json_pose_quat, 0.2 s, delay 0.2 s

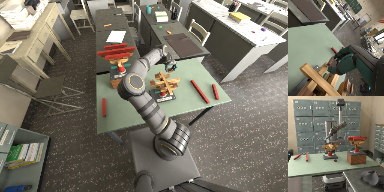R 513 -188 230, 4 0 -100, 7 -100 0, 28, tips 14 20 105, 18 60 106, 3 60 105. Base. Head -15 57. Camera 8 140 762, 53 -14 -84, -26 -97 0
{"arm": {"position": [0.513, -0.188, 0.230], "rotation": [0.000, 0.999, 0.034, 0.018], "gripper": 0.028, "thumb": [0.014, 0.020, 0.105], "index": [0.018, 0.060, 0.106], "middle": [0.003, 0.060, 0.105]}, "base": [0.000, 0.000, 0.000], "head": [-0.263, 0.994]}

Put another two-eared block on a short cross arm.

{"arm": {"position": [0.514, -0.193, 0.212], "rotation": [0.002, 1.000, 0.010, 0.020], "gripper": 0.013, "thumb": [0.014, 0.030, 0.103], "index": [0.018, 0.055, 0.105], "middle": [0.003, 0.056, 0.104]}}
